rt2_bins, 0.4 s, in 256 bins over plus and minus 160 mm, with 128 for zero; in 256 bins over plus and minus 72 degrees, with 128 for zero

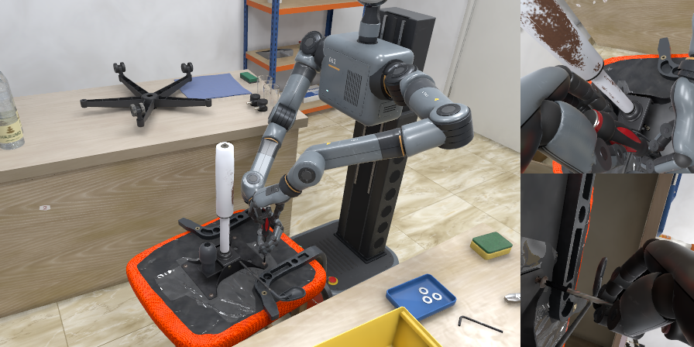R 564 219 697, 68 52 -51, -61 79 0, 0, tips 17 42 123, 24 52 125, 6 48 125, -13 47 121. L 568 232 830, -5 -7 -100, -82 58 1, 19, tips 19 -28 123, 25 -68 125, 6 -60 123, -13 -42 57. Camera 1092 1025 1584, -45 -71 -54, -86 52 3

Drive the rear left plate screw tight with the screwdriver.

0 128 128 128 128 128 128 255 128 130 127 128 127 127 128 128 128 128 128 128 128 128 128 126 123 74 243 127 127 128 128 128 128 128 128 128 128 127 128
